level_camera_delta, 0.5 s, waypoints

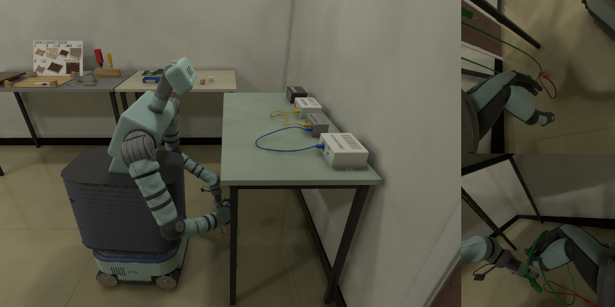R -26 917 1085, -47 38 80, 88 14 45, 7, tips 12 28 104, 20 48 105, 6 48 106. L -66 1104 1220, 7 97 21, -36 -18 92, 47, tips 13 -9 104, 20 -69 105, 5 -70 105. Base. Camera 1343, 0 50 87, 100 0 0

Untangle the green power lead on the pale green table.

R489500500500500500493t502512496i499495498m499494497 L489500500500500500501t500500500i500500500m500500500 B509500500
